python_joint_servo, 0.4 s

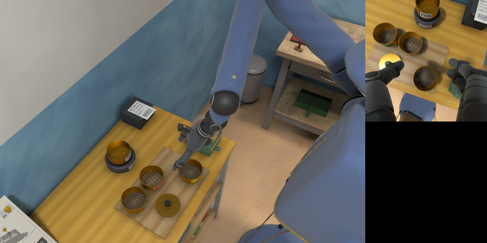R joints 120 -1 -111 128 -60 -15 -79, 555 199 980, 41 20 -89, 44 -90 0, 107, tips 0 -66 177, 15 64 178, -15 64 178. Torso joints 664. Camera 85 732 1999, 42 -49 -76, -75 -66 0
arm.servo_j([2.100, -0.019, -1.942, 2.230, -1.045, -0.264, -1.387])
arm.gripper.move(0.107)
arm.move_thumb(0.000, -0.066, 0.177)
arm.move_index(0.015, 0.064, 0.178)
arm.move_middle(-0.015, 0.064, 0.178)
torso.move(0.664)

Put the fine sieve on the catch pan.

arm.servo_j([2.144, -0.080, -1.918, 2.305, -1.117, -0.241, -1.126])
arm.gripper.move(0.108)
